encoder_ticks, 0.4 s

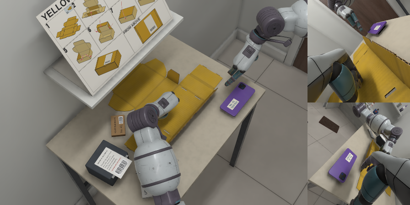R joints 126 60 -86 109 103 -62 -49, 716 -210 88, 25 -10 -96, 0 99 -11, 85, tips 21 -14 152, 22 129 152, 8 54 93. L joints 87 30 -37 85 88 -72 -66, 856 77 21, 31 -26 -91, 7 97 -25, 0, tips 29 -52 101, 27 -56 152, 8 -54 93. Torso joints 284. Base. Camera 323 661 1338, 38 -37 -85, -75 -66 -5
3479,2736,1065,3291,3223,1345,1486,85,21,-14,152,22,129,152,8,54,93,3040,2395,1631,3021,3052,1229,1302,0,29,-52,101,27,-56,152,8,-54,93,284,0,0,2048

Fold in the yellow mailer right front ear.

3421,2779,1049,3365,3087,1509,1480,85,21,-14,152,22,129,152,8,55,93,3035,2391,1625,3010,3046,1232,1293,0,29,-54,101,29,-45,147,8,-54,93,282,0,0,2048
